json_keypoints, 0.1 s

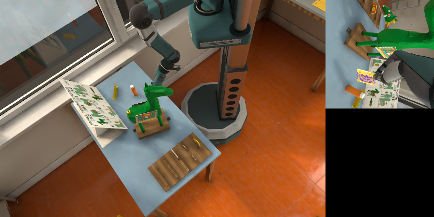R 404 187 908, 66 -21 -73, 24 97 -6, 0, tips 16 40 124, 17 51 125, 7 45 62. Base. Camera 167 980 2108, 12 -47 -88, -99 1 -14
{"arm": {"points": [325.7, 212.4, 994.7, 401.9, 177.4, 908.4, 406.8, 196.7, 907.1], "thumb": [15.5, 39.9, 124.2], "index": [16.9, 50.9, 125.5], "middle": [6.7, 45.0, 62.3]}, "base": [0.0, 0.0, 0.000]}

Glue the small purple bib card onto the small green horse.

{"arm": {"points": [325.4, 211.7, 994.5, 402.1, 177.2, 908.4, 406.9, 196.5, 907.2], "thumb": [18.0, 50.8, 120.0], "index": [18.3, 41.1, 121.9], "middle": [6.8, 45.0, 62.2]}}
